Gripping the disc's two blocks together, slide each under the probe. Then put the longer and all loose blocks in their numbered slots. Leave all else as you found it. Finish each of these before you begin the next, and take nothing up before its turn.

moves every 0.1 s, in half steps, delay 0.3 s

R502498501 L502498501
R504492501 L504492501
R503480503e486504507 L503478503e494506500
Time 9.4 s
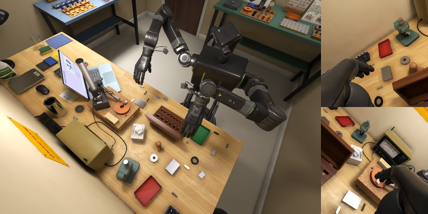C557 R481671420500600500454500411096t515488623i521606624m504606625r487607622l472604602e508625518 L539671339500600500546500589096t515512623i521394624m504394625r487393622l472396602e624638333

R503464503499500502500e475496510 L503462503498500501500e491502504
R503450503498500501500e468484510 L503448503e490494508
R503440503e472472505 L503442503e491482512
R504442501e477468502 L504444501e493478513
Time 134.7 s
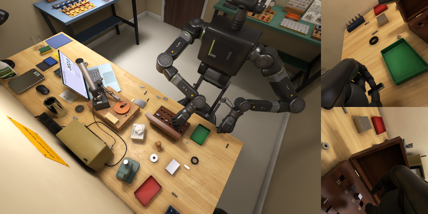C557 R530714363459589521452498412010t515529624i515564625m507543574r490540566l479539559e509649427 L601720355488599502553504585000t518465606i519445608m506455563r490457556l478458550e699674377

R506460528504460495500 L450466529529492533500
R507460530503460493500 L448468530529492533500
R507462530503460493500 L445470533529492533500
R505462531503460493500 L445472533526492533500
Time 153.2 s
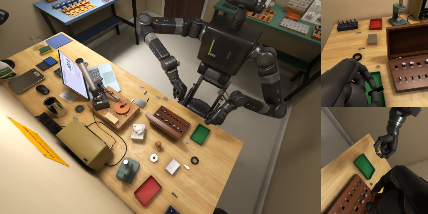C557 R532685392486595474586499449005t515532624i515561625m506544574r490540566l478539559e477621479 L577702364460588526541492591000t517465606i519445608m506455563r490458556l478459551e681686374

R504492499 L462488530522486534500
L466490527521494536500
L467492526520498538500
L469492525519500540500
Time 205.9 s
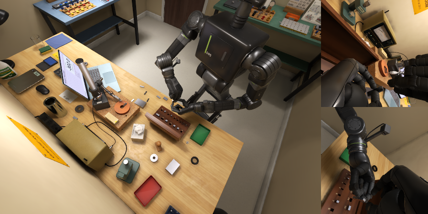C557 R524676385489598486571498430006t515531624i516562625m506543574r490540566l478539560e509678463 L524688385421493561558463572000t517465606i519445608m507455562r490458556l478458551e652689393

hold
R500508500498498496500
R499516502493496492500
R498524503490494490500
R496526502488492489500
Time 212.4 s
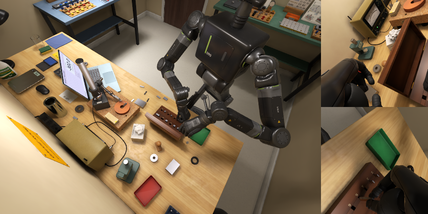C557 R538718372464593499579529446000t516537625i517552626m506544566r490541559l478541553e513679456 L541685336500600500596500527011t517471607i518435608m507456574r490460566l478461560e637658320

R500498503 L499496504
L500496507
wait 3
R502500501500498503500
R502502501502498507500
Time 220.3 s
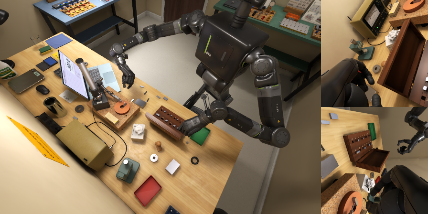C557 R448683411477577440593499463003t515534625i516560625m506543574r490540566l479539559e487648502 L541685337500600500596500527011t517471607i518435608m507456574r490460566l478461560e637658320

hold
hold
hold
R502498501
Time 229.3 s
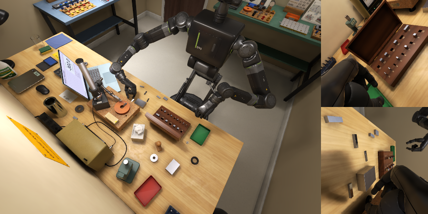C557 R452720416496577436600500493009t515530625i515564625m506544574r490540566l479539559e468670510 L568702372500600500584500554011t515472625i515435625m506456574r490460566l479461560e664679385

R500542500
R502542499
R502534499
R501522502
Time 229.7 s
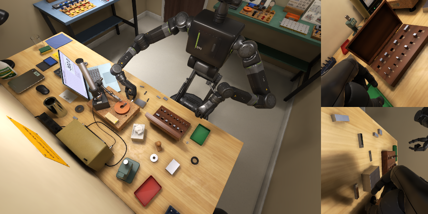C557 R452725416495577436600500493009t515530625i515564625m506544574r490540566l479539559e469671509 L568702372500600500584500554011t515472625i515435625m506456574r490460566l479461560e664679385

R501514502
hold
hold
hold
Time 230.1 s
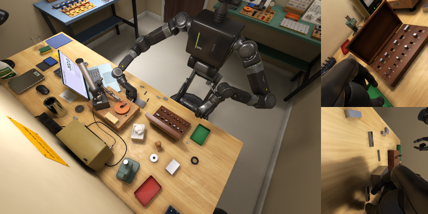C557 R452731416495577436600500493009t515530625i515564625m506544574r490540566l479539559e470673507 L568702372500600500584500554011t515472625i515435625m506456574r490460566l479461560e664679385

Rt500507500i500496500
hold
Rt500506500i500495500
Rt500506500i500495500
Rt500505500i501495500
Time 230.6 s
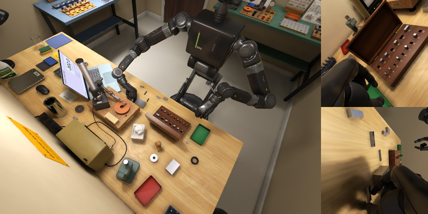C557 R452732416495577436600500492005t515533625i515562625m506544574r490540566l479539559e471674507 L568702372500600500584500554011t515472625i515435625m506456574r490460566l479461560e664679385

Rt500502499i500498499
Rt501505498i501494498m500500499r500500499l500500499
Rt502509496i502490496m500500497r500500497l500500498
Rt502511496i502489496l500500497
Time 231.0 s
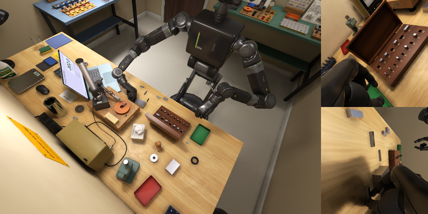C557 R452731416495577436600500492000t515538625i516559626m506544574r490540566l479539559e471674507 L568702372500600500584500554011t515472625i515435625m506456574r490460566l479461560e664679385

Rt501506498i501494498m500500497r500500497
R501502504t501503499i500497499m500500497r500500497l501500498
R500498507m500500497l500501498
R502496516t501499500i500501500m500500504r500500504l500500503
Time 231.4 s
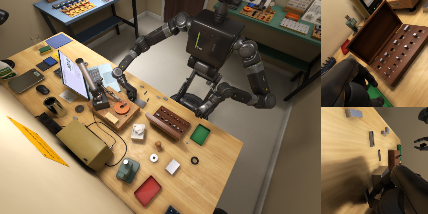C557 R452731416495577436600500492000t515543623i517554624m506544572r490540564l479539557e471674507 L568702372500600500584500554011t515472625i515435625m506456574r490460566l479461560e664679385

R502496523t502503499i501497499m500500503r500501503l500500503
R504498529m500500499r500501499l500501500
R504498532t501502499i500497499r500500497l501500497
R505498534m500500497r500500497l500500498
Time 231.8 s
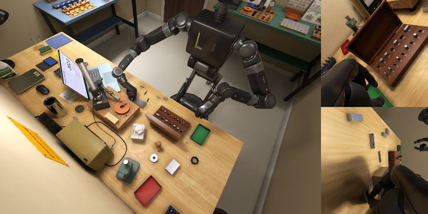C557 R452731418495577436600501492000t514542623i516555624m507544572r490540564l479539557e470673508 L568702372500600500584500554011t515472625i515435625m506456574r490460566l479461560e664679385

R504498532t501501500i500499500m500500497r500501498l500500498
R505498531
R504498532r499501499l500501499
R503500528t500503499i500497499m500500499r499501498l500501499
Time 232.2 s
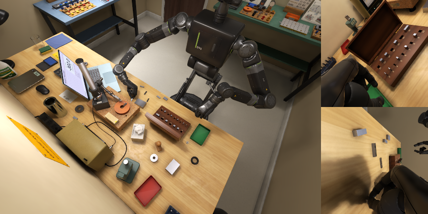C557 R453731424495577436600501492000t515542623i516554624m507544569r490540561l479540555e470673515 L568702372500600500584500554011t515472625i515435625m506456574r490460566l479461560e664679385

R501502522t501504499i501496499m500501498l500501498
R502502513t500503499i500497499m500500499l500500499
R502500506t500496500i499503500m500500502r500500502l501499502
Rt500490501i499508501m500499507r500498506l500499503
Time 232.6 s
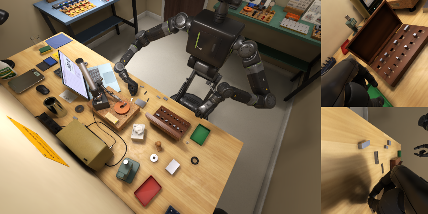C557 R453731430495577436600501492000t515542623i516554624m507544567r490542559l478541554e470672521 L568702372500600500584500554011t515472625i515435625m506456574r490460566l479461560e664679385

Rt500488501i499510501
Rm500500505r500499505l500500502
Rr500500502
Rr500500502l501500502
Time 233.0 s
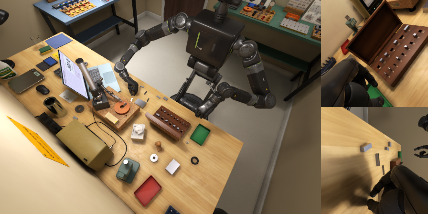C557 R454732431495577436600501492001t515536624i516559625m507544571r490541563l478540555e471672522 L568702372500600500584500554011t515472625i515435625m506456574r490460566l479461560e664679385

hold
R500490500l500500502
R500476500
R500466500504500499500
R502464499513500498500l501499501
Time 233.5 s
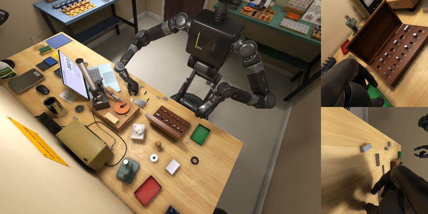C557 R454732431495577436600500492009t515529624i515564625m507544574r490540566l479540558e471672522 L568702372500600500584500554011t515472625i515435625m506456574r490460566l479461560e664679385

R500468497525500497500
R501476494534498495500
R502482493538498494500
R504486495542498493500
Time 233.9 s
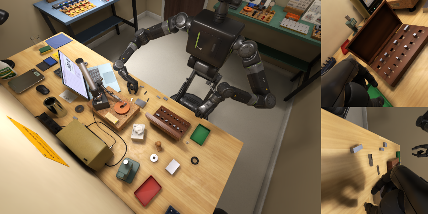C557 R454726431496580441600500492010t515529624i515564625m507544574r490540567l479539560e469669523 L568702373500600500584500554011t515472625i515435625m506456574r490460566l479461560e664679385

R503490498542500493500
R506494498542498493500
R506498498542498493500
R506502498541498495500
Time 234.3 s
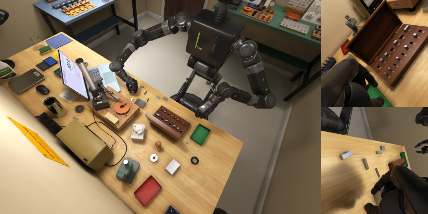C557 R454723431500593463600497493010t515529624i515564625m507544574r490540567l479539560e466666513 L568702372500600500584500554011t515472625i515435625m506456574r490460566l479461560e664679385

R503504498535500497500
R504502499526500498500
R503500500516500498500
hold
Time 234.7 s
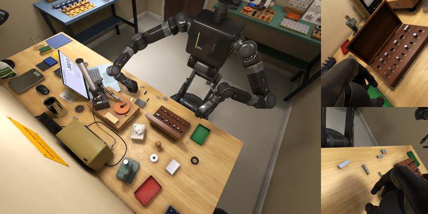C557 R455724432505599490600495493010t515529624i515564625m507544574r490540567l479539560e466664500 L568702372500600500584500554011t515472625i515435625m506456574r490460566l479461560e664679385

R500498500
hold
hold
hold
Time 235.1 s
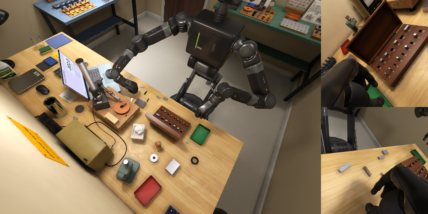C557 R455724432506600500600494492010t515529624i515564625m507544574r490540567l479539560e467663493 L568702372500600500584500554011t515472625i515435625m506456574r490460566l479461560e664679385

Rt500496501i499506501
Rt500483503i499520503
Rt500469501i499532500
Rt500466498i500532497
Rt500476496i501521496
hold
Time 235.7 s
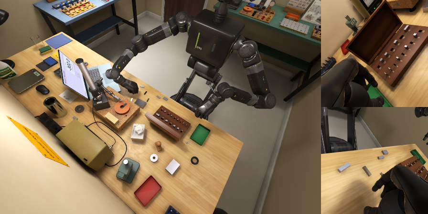C557 R455724432506600500600494492028t515518627i514579628m507544574r490540567l479539560e467663493 L568702372500600500584500554011t515472625i515435625m506456574r490460566l479461560e664679385

hold
R501498502
hold
hold
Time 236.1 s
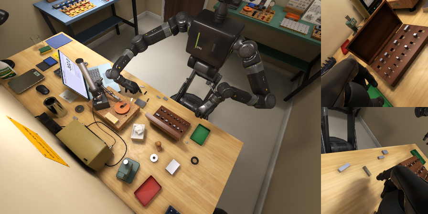C557 R455724432506600500600494492070t515489623i515605624m507544574r490540567l479539560e467663493 L568702372500600500584500554011t515472625i515435625m506456574r490460566l479461560e664679385

hold
Rt500506502i500498501
Rt501513501i500493501
Rt501515500i500488501
Rt500511496i500487496
Rt500509491i500489491
Rt500511484i500488484
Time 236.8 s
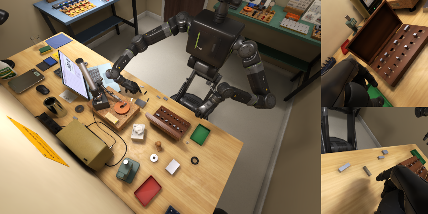C557 R455724432506600500600494492063t515495625i515601625m507544574r490540567l479539560e467663493 L568702372500600500584500554011t515472625i515435625m506456574r490460566l479461560e664679385

Rt501510487i501489487
Rt500511491i501490492
Rt501510497i501490498
Rt501511499
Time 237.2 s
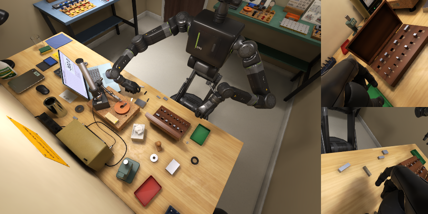C557 R455724432506600500600494492037t516511615i515582615m507544574r490540567l479539560e467663493 L568702372500600500584500554011t515472625i515435625m506456574r490460566l479461560e664679385

Rt501508500i501495500
Rt500501500i500499499
Rt500496499i501496499m500500499r500500498l500500499
Rt500497500i500497500m499500500r500500499l500500499
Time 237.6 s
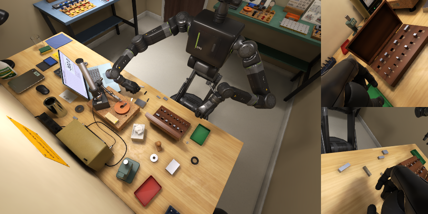C557 R455724432506600500600494492017t517524606i517569608m507544574r490540567l479539560e467663493 L568702372500600500584500554011t515472625i515435625m506456574r490460566l479461560e664679385

Rt500503500l500501500
Rm500500501l500500501
Rt500500499i500499500
Rt500502499i500496499m500500499r500500499l500500499
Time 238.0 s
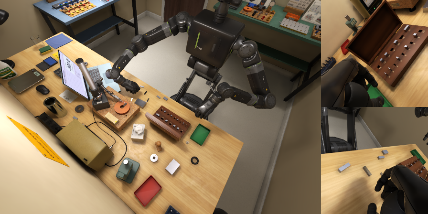C557 R455724432506600500600494492015t517525606i518565607m506544573r490540566l479539559e467663493 L568702372500600500584500554011t515472625i515435625m506456574r490460566l479461560e664679385

Rt501500500i500499500m500500501r500500501l501500500
Rt500502500i500498499m500500499r500501500l501500500
Rt500501501i500502501m500500501r500500501
hold
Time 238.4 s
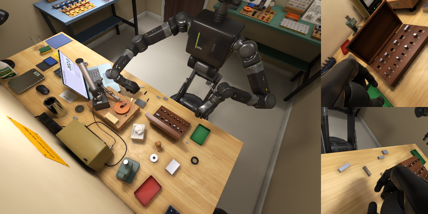C557 R455724432506600500600494492011t517528606i518564607m506544574r490540566l478539560e467663493 L568702372500600500584500554011t515472625i515435625m506456574r490460566l479461560e664679385

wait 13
R499494496496498501500
R499490488490496500500
R495484474480494500500
R492482459470492500500
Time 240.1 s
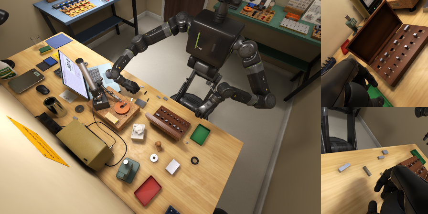C557 R455724432506600500600494493009t517530607i518565608m506544575r490540566l479539560e467663493 L568702372500600500584500554011t515472625i515435625m506456574r490460566l479461560e664679385

R489486451463490500500
R489498451463490500500
R493508463470492500500
R497516480478494501500
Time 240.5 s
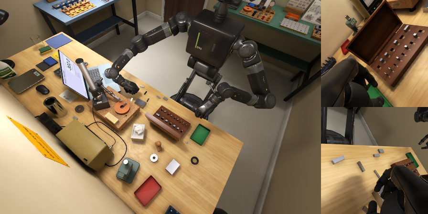C557 R454722425506599485600493498009t517530607i518565608m506544575r490540566l479539560e467663492 L568702372500600500584500554011t515472625i515435625m506456574r490460566l479461560e664679385

R498512494488496501500
hold
R500498500498500501500
hold
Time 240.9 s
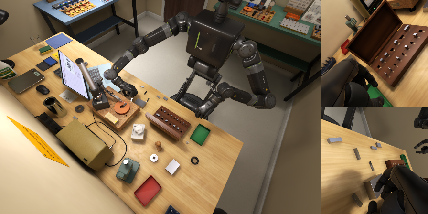C557 R452724418507594467600494504009t517530607i518565608m506544575r490540566l479539560e468664488 L568702372500600500584500554011t515472625i515435625m506456574r490460566l479461560e664679385

hold
R501508502
R500522503
R500538503
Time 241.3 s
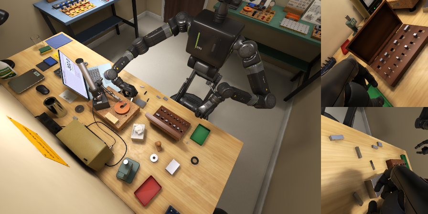C557 R452724418507594466600494505009t517530607i518565608m506544575r490540566l479539560e469664489 L568702372500600500584500554011t515472625i515435625m506456574r490460566l479461560e664679385

R500544503
R501540502498498501500
R501532502
R501522502
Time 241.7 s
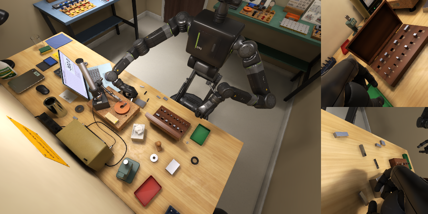C557 R452729418507594466600494505009t517530607i518565608m506544575r490540566l479539560e470665487 L568702372500600500584500554011t515472625i515435625m506456574r490460566l479461560e664679385

R501514502
hold
R501502502
Rt501499500i500500499
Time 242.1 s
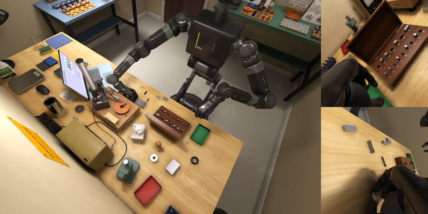C557 R452735418507594466600495506009t517530607i518565608m506544575r490540566l479539560e472667483 L568702372500600500584500554011t515472625i515435625m506456574r490460566l479461560e664679385

Rt500505500i500495500
R501502502
Ri500495500
Ri501495500
Ri501495500
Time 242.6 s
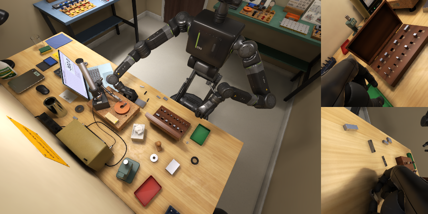C557 R452736418507594466600495506006t517532606i518562608m506544574r490540566l479539560e472667483 L568702372500600500584500554011t515472625i515435625m506456574r490460566l479461560e664679385

Rt501501500i501495500
Ri500500501
Rt501500499i500499499m500500499r500500499
Rt501502498i500497498m500500497r500500497l500500498
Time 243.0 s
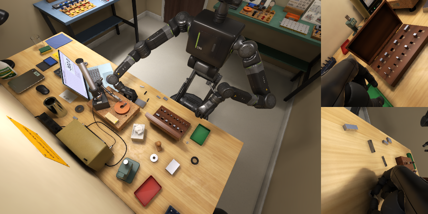C557 R452736418507594466600495506000t517535606i519558607m506544574r490540566l479539560e472667483 L568702372500600500584500554011t515472625i515435625m506456574r490460566l479461560e664679385

Rt501504498i501495498
R501498502m500500497r500500497l501500497
R501492502t501505498i501495498m500500497r500500497
R500488503t500506498m500500497r500500497l501501498
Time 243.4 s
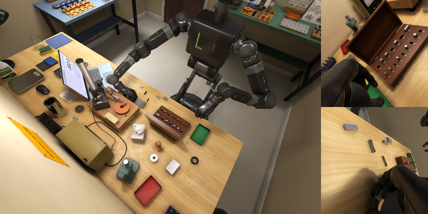C557 R452736418507594466600495506000t517535605i519556607m506544572r490540564l479539558e472667483 L568702372500600500584500554011t515472625i515435625m506456574r490460566l479461560e664679385

R501482502t500504499i500497499m500500497r500500497l500500498
R501470502t500502500i500498500m500500497r500500497l500500498
R501452502m500500497r500501498l500501498
R501446502t500503499i500497499m500500499
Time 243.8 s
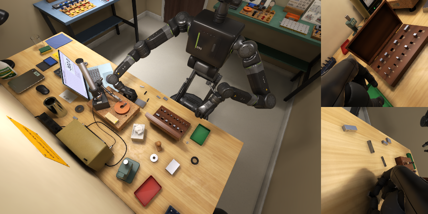C557 R452735418507594466600495506000t518535606i519555607m506544569r490540561l479539556e472667483 L568702372500600500584500554011t515472625i515435625m506456574r490460566l479461560e664679385

R501450502r500502500l500501500
R501468502
R500482500
hold
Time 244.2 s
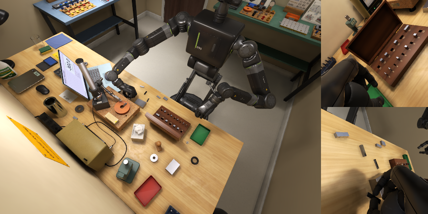C557 R452728418507594466600495506000t517535606i519555608m506544566r490540559l479541553e469665488 L568702372500600500584500554011t515472625i515435625m506456574r490460566l479461560e664679385

hold
R501498502
Lt500498500i500502500
R504494505498496497500 L496494505498506501500t500494499i500504499r500500499
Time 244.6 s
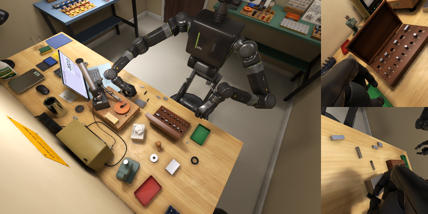C557 R452724418507594466600495506000t517535606i519555608m506544566r490542559l479541554e468664489 L568702372500600500584500554011t515472625i515435625m506456574r490460566l479461560e664679385

R508490507495490494500 L492488509497514500500t500499500i500501500r499500500
R514482512490480490500 L484480515496524501500r499500500
R518476517486472488500 L477476519494534502500r500500501
R520474520485466486500 L472472523493540500500r501500500
R524472519482464486500m500500501 L471470524493542500500
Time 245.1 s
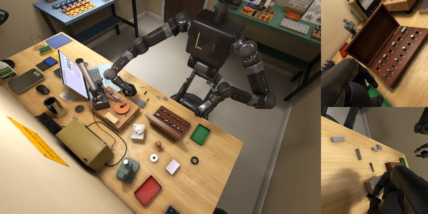C557 R453722419511593464599492510000t517535606i519555608m506544566r490542559l479541554e468664489 L567701373500600499587501549007t515469624i515437625m506456574r490460566l479461560e663678385

R530472517481464492500 L471470524491542502500
R533472518480464497500t501504498i501496498 L471470524492542503500
R538470517478466504500m500501499r499500499l500500499 L472470526494542502500
R539472516476468508500t501505497i501495497m500501498r499501498 L472468526493542500500
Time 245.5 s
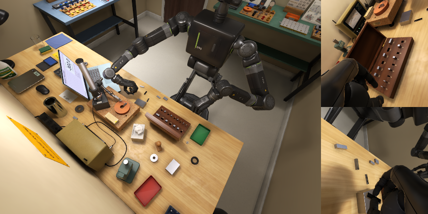C557 R457717422527587458593486533000t517535606i519555608m506544567r490542559l479541554e468663488 L561696377499600494597503525009t515470625i515436625m506456574r490460566l479461560e659677381

R541472512475470513500t501506497m500500497l500501498 L472470523491542502500
R542476509475472516500t501507497i501494497m500500498r500501498 L471470524491542502500
R542476509474476522500m500501498 L472470523494542502500
R542478509473478525500 L472470526493542500500
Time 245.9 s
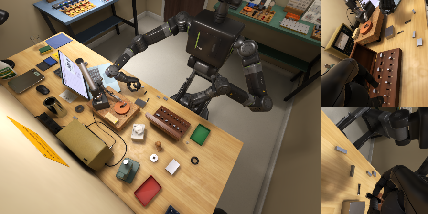C557 R465712425535581453584496555000t517535606i519555608m506545565r490542558l478541553e467664494 L555690382496599489600504496009t515470625i515436625m506456574r491460566l479461560e653675377

R540478507473480525500i501494496 L472470523493542500500
R539478506473480525500 L471470524491544502500
R538480504473480525500 L472470523494542502500
R541480505473480525500 L472470523494542502500
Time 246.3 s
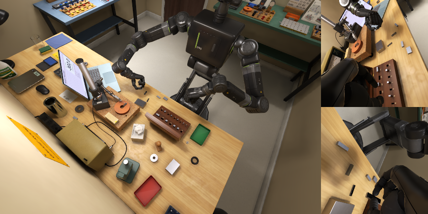C557 R471708426531578445574516565000t517536607i519555608m506545563r490543556l478542551e465663504 L550686385492599486596504471009t515470625i515436625m506456574r491460566l479461560e645673374

R542482503473480525500 L474470522493540500500
R541480502473480527500 L475470521491540502500
R538482501473480527500 L480476517494530502500
R540482500473480525500 L487484512496520501500
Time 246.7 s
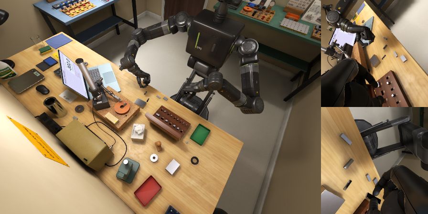C557 R479705426526572436560540570000t517535607i519555608m506545563r490543556l478542551e465662512 L544680390487598485583503445009t515470625i515436625m506456574r491460566l479461560e635671371

R540484500473480525500 L495492506498510501500
R542484499473480525500 L501496502500504500500
R542484499475480526500 L503498500
R542484499475480526500
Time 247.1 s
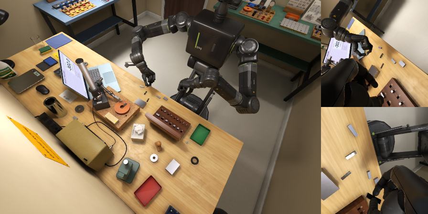C557 R486701426523564427541562567000t517535607i519555607m506545563r490543556l478542551e465661518 L540676393483597483570500428009t515470625i515436625m506456574r491460566l479461560e627668369

R540486497472480526500i501496498l500500499
R539488496472482526500t501506496
R541488495473482525500t501507496
R541486495475480526500t500505497i500497499l501500500
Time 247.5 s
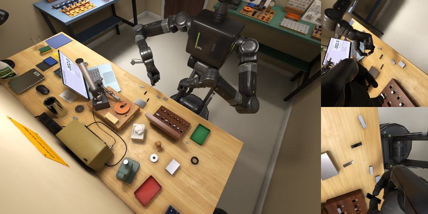C557 R494698425523555420520578559000t517535607i519555607m506545563r490543556l478542551e465660522 L539675394483597484568500427009t515470625i515436625m506456574r491460566l479461560e626668369

R540486493475480526500t500504497i500498499m500499502r500500501l501499501
R540486493473480527500i500498499r500499502l501499502
R538490491472480526500m500499503
R538490491472480526500r500500502l500500502
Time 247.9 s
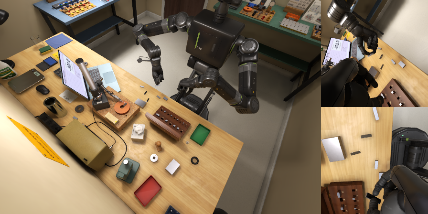C557 R501696424525544414498589545000t517535607i519555608m506545563r490543556l478542551e466661524 L539675394483597484568500427009t515470625i515436625m506456574r491460566l479461560e626668369

R537490490475482526500
R539488489475482526500
R538488487473480527500
R539490486472480526500
